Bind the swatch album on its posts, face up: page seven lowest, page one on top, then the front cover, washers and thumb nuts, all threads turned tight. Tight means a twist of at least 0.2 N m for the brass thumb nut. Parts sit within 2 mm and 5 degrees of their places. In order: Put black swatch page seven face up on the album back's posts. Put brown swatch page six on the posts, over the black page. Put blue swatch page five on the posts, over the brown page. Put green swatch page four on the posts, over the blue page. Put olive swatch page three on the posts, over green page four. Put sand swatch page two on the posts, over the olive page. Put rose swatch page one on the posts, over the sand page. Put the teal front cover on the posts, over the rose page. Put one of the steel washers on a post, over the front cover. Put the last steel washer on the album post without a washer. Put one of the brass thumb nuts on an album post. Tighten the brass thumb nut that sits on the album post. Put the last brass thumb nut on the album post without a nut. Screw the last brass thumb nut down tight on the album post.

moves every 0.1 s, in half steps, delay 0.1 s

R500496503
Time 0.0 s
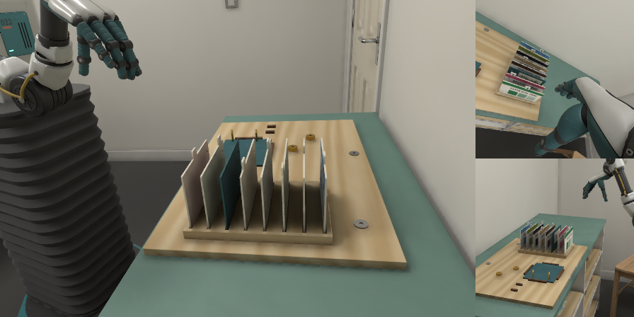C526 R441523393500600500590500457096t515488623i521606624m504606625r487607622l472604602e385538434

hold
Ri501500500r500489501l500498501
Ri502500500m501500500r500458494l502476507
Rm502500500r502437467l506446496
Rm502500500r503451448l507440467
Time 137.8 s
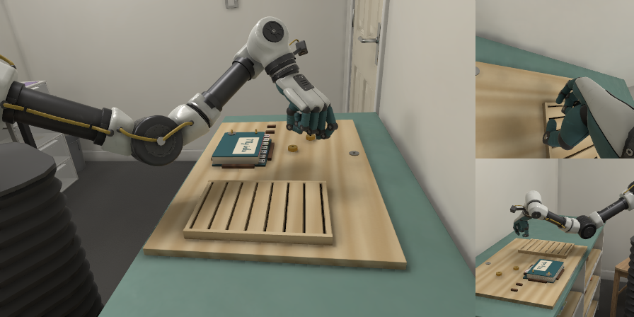C526 R531572416493600502574506433019t517523606i517571608m506543574r490540566l478539560e451559400

R502492487
R499494496
hold
hold
B502501500
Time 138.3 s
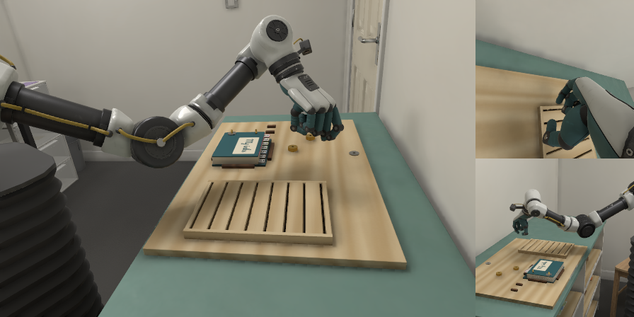C526 R532571413493600502574506433019t517523606i517571608m506543574r490540566l478539560e453559397

B506503500
B513507500
B520511500
B526515499
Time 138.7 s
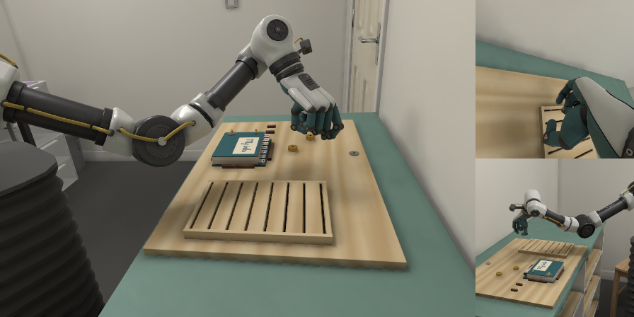C526 R532571415493600502574506433019t517523606i517571608m506543574r490540566l478539560e453559400

B532518499
B537520500
B540522500
B543524499
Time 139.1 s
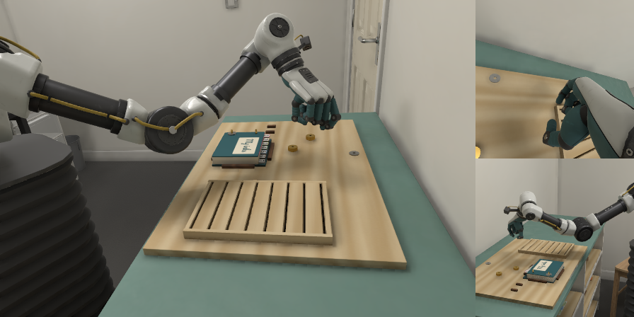C526 R535571430493600502574506433019t517523606i517571608m506543574r490540566l478539560e456559415

B546526499
B547526499
B548526499
B547526500
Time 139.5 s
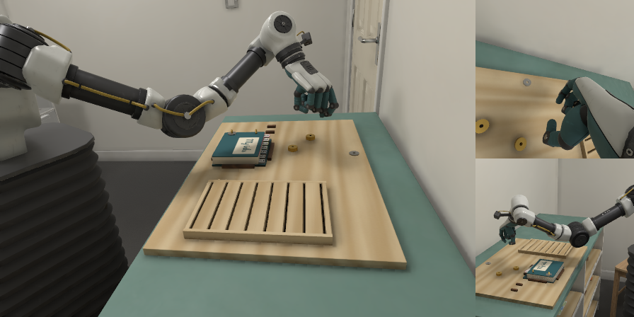C526 R539571452493600502574506433019t517523606i517571608m506543574r490540566l478539560e460559436

B545525500
B542523499
B538521499
B533519499
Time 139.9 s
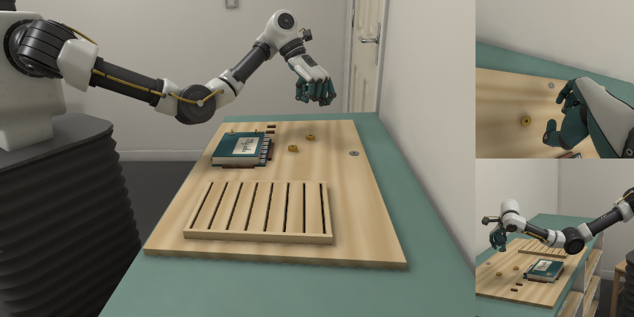C526 R543571473493600502574506433019t517523606i517571608m506543574r490540566l478539560e464559458

B528516500
B522512500
B516508500
B509505500
